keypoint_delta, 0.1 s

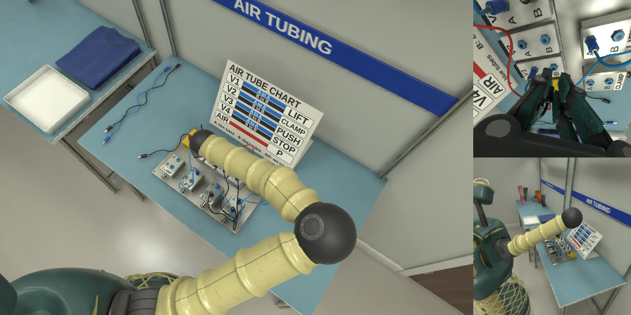R -138 1056 540, -15 91 37, -92 1 -40, 13. Base. Camera 1191, 0 90 43, 100 0 0

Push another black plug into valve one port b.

R500519500489500496511500506 B500500500
